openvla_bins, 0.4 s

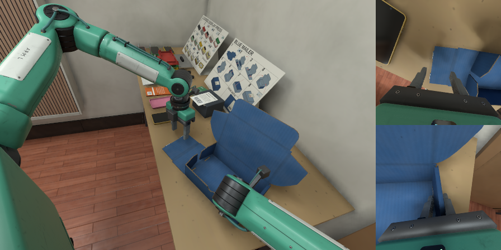R 209 250 564, 52 43 74, 68 32 -67, 25. L -31 26 715, -3 77 64, 67 49 -56, 60. Base. Camera 573, 8 -73 -68

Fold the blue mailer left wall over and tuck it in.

128 128 128 128 128 128 50 126 155 147 128 126 127 140 128 128 128
